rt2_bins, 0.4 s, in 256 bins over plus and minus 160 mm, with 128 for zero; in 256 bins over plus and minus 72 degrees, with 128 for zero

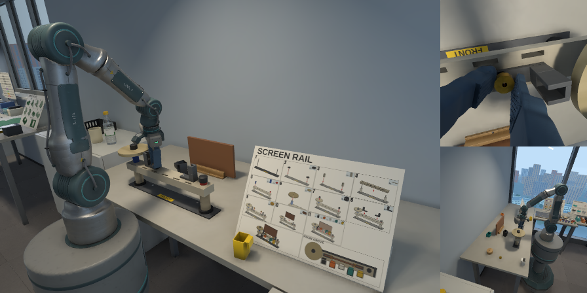R 341 164 139, 3 18 -98, 18 97 19, 25. Base. Camera -81 -910 588, 55 77 -34, 80 -60 -7

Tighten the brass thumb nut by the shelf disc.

0 134 123 128 129 128 51 214 128 128 128
